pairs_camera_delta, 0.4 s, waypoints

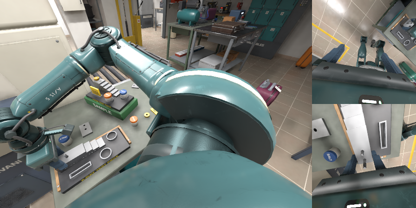R -332 195 399, -1 72 70, 63 54 -55, 45. L -325 212 30, 0 73 69, 42 -62 66, 110. Base. Head -65 43. Camera 471, 0 -73 -69

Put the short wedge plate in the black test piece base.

R: position x=+0 y=+0 z=+0 rotation rx=-0.5 ry=+0.0 rz=+0.1 grip=+11 | L: position x=+0 y=+0 z=+0 | base forward=+0 left=+0 turn_left=+0.0
